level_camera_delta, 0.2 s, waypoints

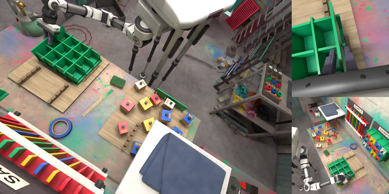R -447 760 615, -29 83 -47, -86 -1 51, 20. Base. Camera 1753, 21 91 36, 97 -22 0

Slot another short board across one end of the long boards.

R501492502501500499500 B500500500
